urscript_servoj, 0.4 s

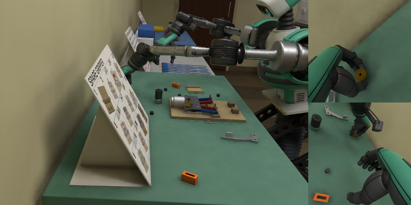R joints 106 57 -83 109 81 -66 23, 556 -151 128, 0 -1 -100, 86 51 -1, 67, tips 15 6 125, 21 88 126, 4 88 126, -12 88 122, -28 90 109. L joints 103 2 -104 39 79 -52 40, 746 12 15, 0 0 -100, -100 9 0, 22, tips 15 -29 124, 23 -65 125, 6 -66 125, -10 -40 59, -21 -40 54. Torso joints 179. Base. Camera 617 1288 446, -2 -94 -35, -100 0 5
servoj([1.8525, 0.9985, -1.4455, 1.8947, 1.4194, -1.1482, 0.4060]) # right
rq_move(78) # right
set_thumb([0.015, 0.006, 0.125]) # right
set_index([0.021, 0.088, 0.126]) # right
set_middle([0.004, 0.088, 0.126]) # right
set_ring([-0.012, 0.088, 0.122]) # right
set_little([-0.028, 0.090, 0.109]) # right
servoj([1.7991, 0.0382, -1.8157, 0.6785, 1.3776, -0.8993, 0.6987]) # left
rq_move(197) # left
set_thumb([0.015, -0.029, 0.124]) # left
set_index([0.023, -0.065, 0.125]) # left
set_middle([0.006, -0.066, 0.125]) # left
set_ring([-0.010, -0.040, 0.059]) # left
set_little([-0.021, -0.040, 0.054]) # left
set_torso([0.179])
set_base([0.000, 0.000, 0.0000])

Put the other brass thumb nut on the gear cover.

rq_move(79) # right
set_thumb([0.015, 0.006, 0.124]) # right
set_index([0.021, 0.087, 0.126]) # right
set_middle([0.004, 0.087, 0.126]) # right
servoj([1.8054, 0.0389, -1.8109, 0.6791, 1.3795, -0.9065, 0.6951]) # left
rq_move(237) # left
set_thumb([0.017, -0.048, 0.117]) # left
set_index([0.022, -0.054, 0.122]) # left
set_middle([0.006, -0.056, 0.121]) # left
set_ring([-0.010, -0.041, 0.057]) # left
set_little([-0.021, -0.042, 0.051]) # left
